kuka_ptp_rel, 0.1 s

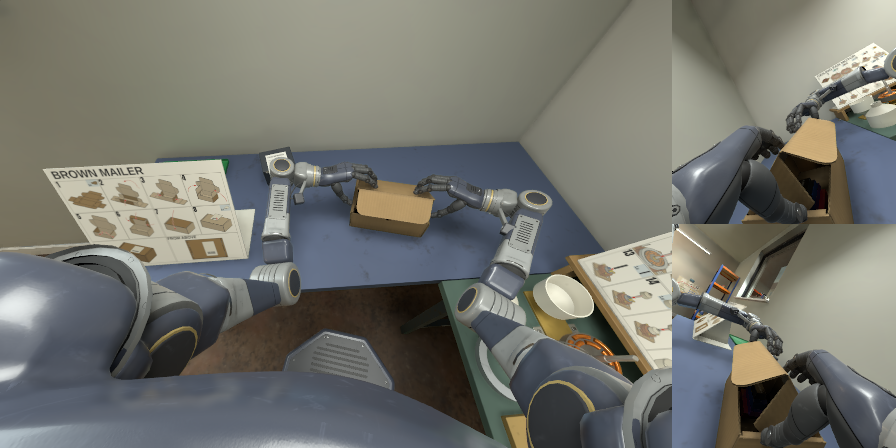R joints 18 40 8 52 75 -101 -81, 553 -165 907, 5 68 -73, 30 69 66, 81, tips 15 -1 125, 22 94 126, 4 95 125, -12 95 122, -27 95 107. L joints -10 33 27 65 66 -90 -76, 550 27 908, 7 -68 -73, -31 67 -67, 80, tips 15 1 124, 21 -93 125, 4 -95 125, -12 -96 121, -28 -96 107. Torso joints 580. Base. Head 12 57. Camera 102 14 1427, 53 11 -84, 20 -98 0

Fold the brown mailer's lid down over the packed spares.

R: PTP_REL {A1 0.12, A2 -0.09, A3 0.03, A4 0.35, A5 0.04, A6 -0.21, A7 0.21}
R: GRIP(78.5)
L: GRIP(80.3)
L: SET_index({index_x 0.0, index_y -1.4, index_z 1.2})
